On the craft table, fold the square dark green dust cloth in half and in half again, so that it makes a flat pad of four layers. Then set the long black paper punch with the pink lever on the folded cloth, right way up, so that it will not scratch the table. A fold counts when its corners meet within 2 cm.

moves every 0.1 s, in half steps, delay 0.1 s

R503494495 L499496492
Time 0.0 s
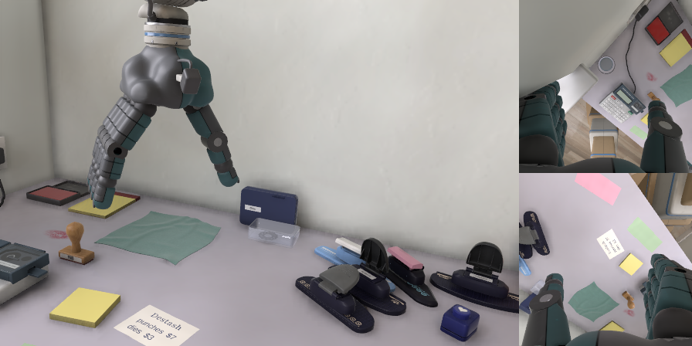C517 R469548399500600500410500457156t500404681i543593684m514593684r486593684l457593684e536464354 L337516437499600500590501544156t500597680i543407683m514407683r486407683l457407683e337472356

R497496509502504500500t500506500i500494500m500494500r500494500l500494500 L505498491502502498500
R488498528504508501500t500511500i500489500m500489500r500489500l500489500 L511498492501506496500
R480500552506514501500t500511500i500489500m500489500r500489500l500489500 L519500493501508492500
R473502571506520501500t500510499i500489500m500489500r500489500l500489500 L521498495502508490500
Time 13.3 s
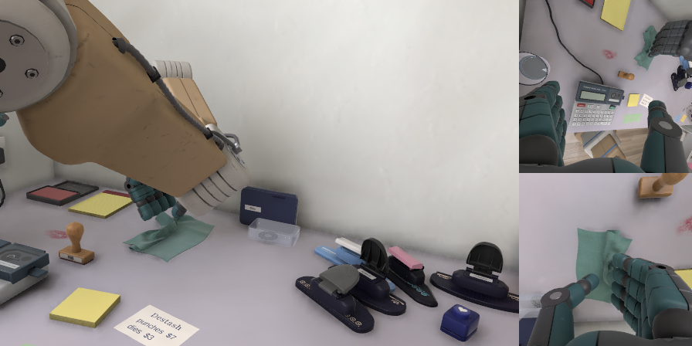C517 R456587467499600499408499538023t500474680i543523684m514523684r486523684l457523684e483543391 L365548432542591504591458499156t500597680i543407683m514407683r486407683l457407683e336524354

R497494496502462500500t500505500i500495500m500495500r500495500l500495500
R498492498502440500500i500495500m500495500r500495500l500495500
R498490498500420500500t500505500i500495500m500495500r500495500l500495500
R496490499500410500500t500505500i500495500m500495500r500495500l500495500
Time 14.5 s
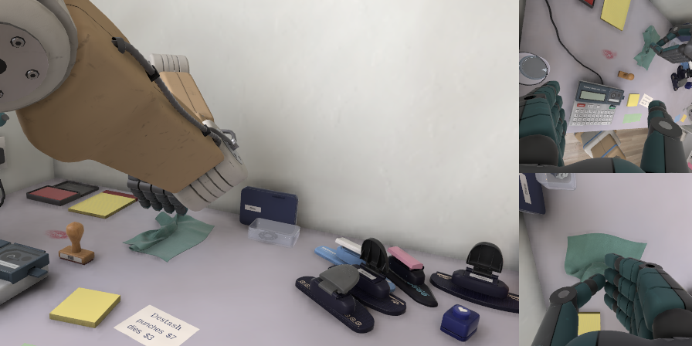C517 R454584468500600499487499401000t500488680i543508684m514508684r486508684l457508684e481541393 L365547432542591504591458499156t500597680i543407683m514407683r486407683l457407683e336524354

R498488498502402500500t500524487i500489495m500489495r500489495l500489495
R498488498502402500500t500519490i500491496m500491496r500491496l500491496
R496490499500404500500t500513494i500494498m500494498r500494498l500494498
R496490499500412500500t500506497i500497499m500498499r500498499l500497499
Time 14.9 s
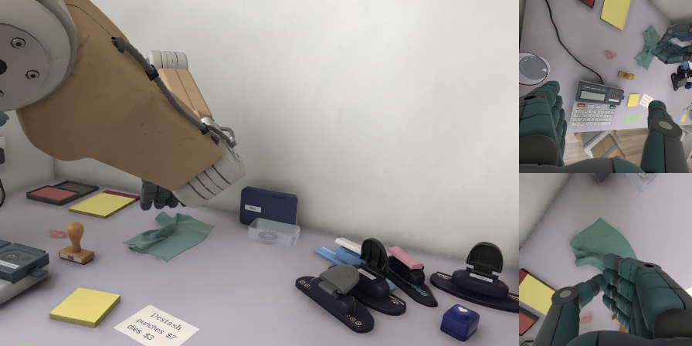C517 R454583468500600500558500419000t500491679i543506683m514506683r486506683l457506683e481541393 L365547432542591504591458499156t500597680i543407683m514407683r486407683l457407683e336524354

R498490498502424500500t500501499i500499500m500500499r500500499l500499500
R499492496502444500500t500497500i500501500m500502500r500502500l500501500
R499494496500464500500t500498500i500500501l500500501
R497496496500482500500i500499500l500499500
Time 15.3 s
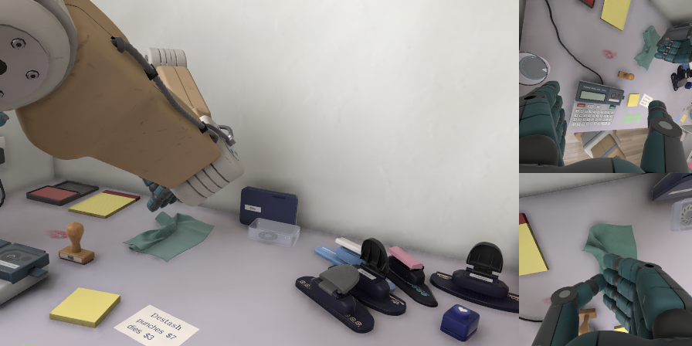C517 R453582469500600500591500458000t500489679i543507683m514507683r486507683l457507683e481541393 L365547432542591504591458499156t500597680i543407683m514407683r486407683l457407683e336524354

Ri500499500l500499500
R499496496
hold
Rt500501500m500499500r500499500
hold
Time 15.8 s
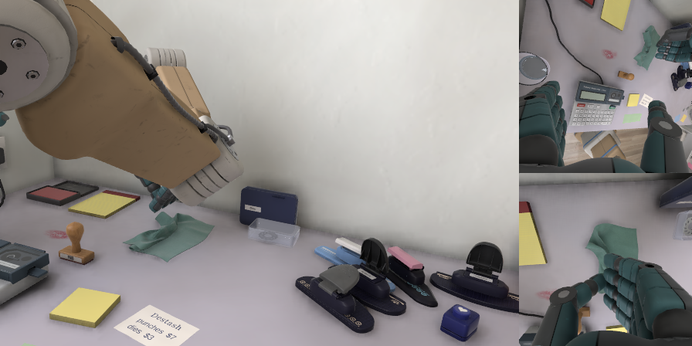C517 R453582469500600500593500462000t500488679i543507683m514507683r486507683l457507683e480541393 L365547432542591504591458499156t500597680i543407683m514407683r486407683l457407683e336524354

R495504497500500498500
R487520494497500496500t500502500
R480534491497500494500
R478542489499502492500
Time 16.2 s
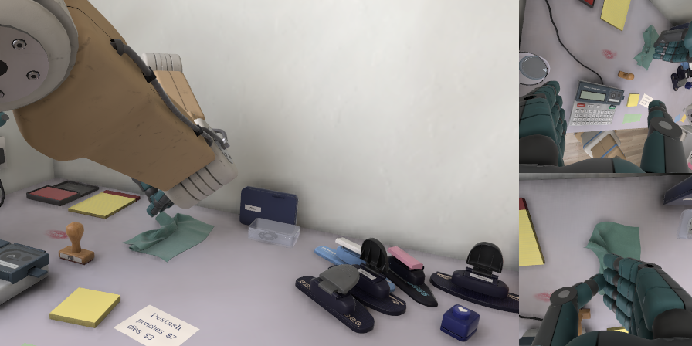C517 R450588468503600498593496462000t500489679i543507683m514507683r486507683l457507683e477543393 L365548432542591504591458499156t500597680i543407683m514407683r486407683l457407683e336524354

R484542490499502494500
R496536490t500501500
R509526491
R513518490
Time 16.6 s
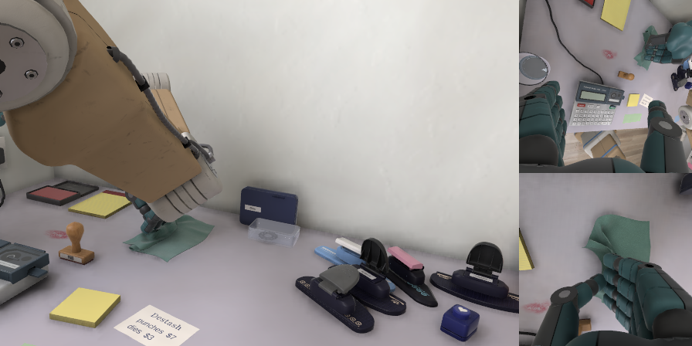C517 R450596467505600497592494462000t500489680i543507683m514507683r486507683l457507683e474547391 L365547432542591504591458499156t500597680i543407683m514407683r486407683l457407683e336524354

R511508494t500511495i500495498m500495498r500495498l500495498
R505502495t500520490i500491496m500491496r500491496l500491496
Rt500525486i500488495m500488495r500488495l500488495
Ri500489495m500489495r500489495l500489495
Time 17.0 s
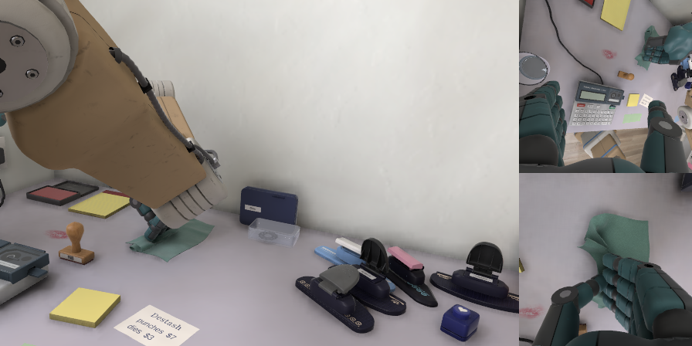C517 R451597466505600498592494462000t500492678i543505683m514505683r486505683l457505683e475548390 L365547432542591504591458499156t500597680i543407683m514407683r486407683l457407683e336524354

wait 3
R499498496
R499500496
R499502496
R499502496
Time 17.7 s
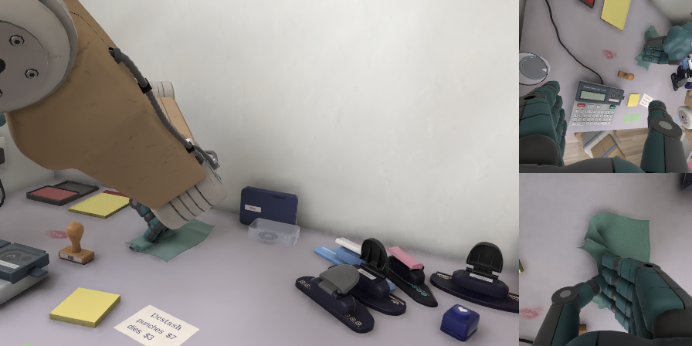C517 R451598466505600498592494462000t500492678i543505683m514505683r486505683l457505683e475548390 L365547432542591504591458499156t500597680i543407683m514407683r486407683l457407683e336524354

R501502496
R502500498
R500500498
R499500496
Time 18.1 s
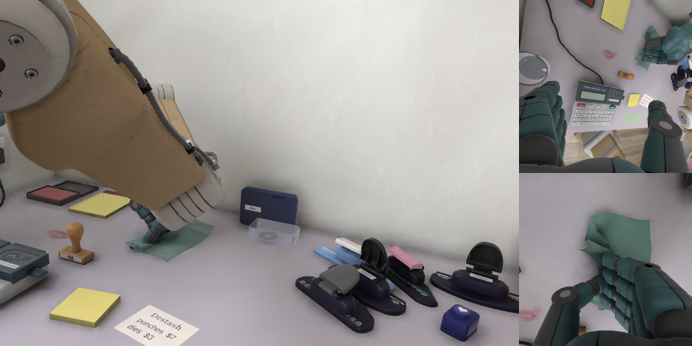C517 R451599466505600498592494462000t500492678i543505683m514505683r486505683l457505683e475549390 L365547432542591504591458499156t500597680i543407683m514407683r486407683l457407683e336524354

R499500496
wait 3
Rt500521488i500492496m500491496r500491496l500492496
R501500496500498498500t500503496i500506500m500506500r500506500l500506500
R505500495t500479502i500520501m500527502r500527502l500520501
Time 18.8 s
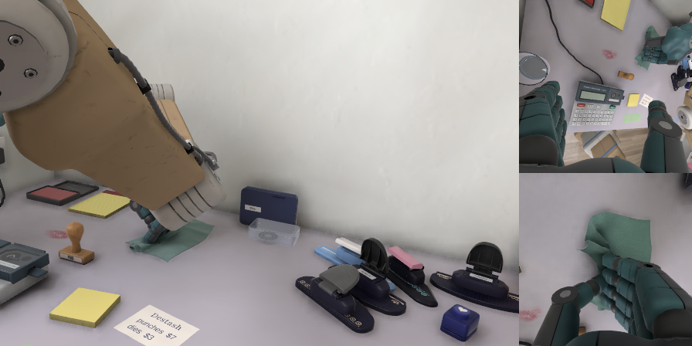C517 R451599466506600498592494462000t500492678i543506683m514506683r486506683l457506683e475549390 L365547432542591504591458499156t500597680i543407683m514407683r486407683l457407683e336523354

R507500493t500462503i500536501m500533502r500533502l500536501
R507500493i500532501m500527501r500529501l500529501
R507500493i500527499m500519500r500526499l500519500
R505502493t500476500i500514499m500512499r500517498l500512499
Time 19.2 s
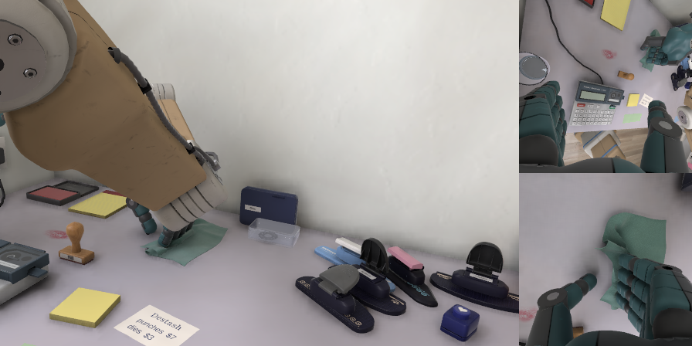C517 R453599465506600498593494463050t500464680i543539684m514539684r486539684l457539684e476549389 L366547432542591504591458499156t500597680i543407683m514407683r486407683l457407683e336523354

R503502495t500479499i500507499r500508499
R503502495t500481499i500502500m500502500r500502500l500502500
R505502493500500500500t500485499
R505500493
